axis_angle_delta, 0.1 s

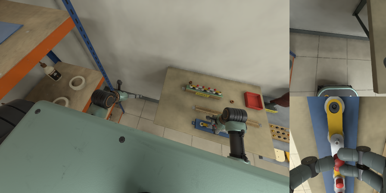R 389 -368 915, 5 -14 -99, 100 0 5, 3, tips 0 -12 129, 12 8 130, -12 9 131. L 393 204 1041, 60 -17 -78, -2 -98 20, 126, tips 0 75 145, 12 -74 147, -12 -74 147. Base. Camera 112 18 1633, 44 13 -89, 29 -96 0

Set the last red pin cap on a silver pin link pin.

right position: 0.0 0.8 0.0; rotation: -0.15 -0.99 0.00 1.1; gripper: 0.0; thumb: 0.0 0.3 -0.1; index: 0.0 -0.2 -0.1; middle: 0.0 -0.2 -0.1
left position: 0.0 0.0 0.0; rotation: 0.56 0.83 0.01 0.1
base: 0.0 0.0 0.0
